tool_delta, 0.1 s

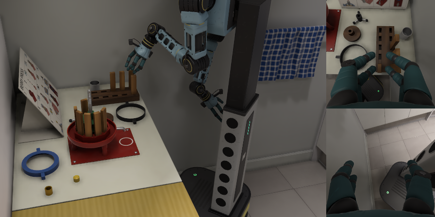R 358 1157 1885, 68 72 16, 10 13 -99, 112, tips 19 -66 131, 19 66 131, -19 66 131, -19 -66 131. L -131 859 1779, -55 82 -16, -29 0 96, 22, tips 19 19 131, 19 -19 131, -19 -18 131, -19 18 131. Base. Camera 1857, 2 52 85, 100 -3 0

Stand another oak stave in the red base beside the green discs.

R500500500500500500500r500500500 L491499514500501501501t500500500i500500500m500500500r500499500 B500500500
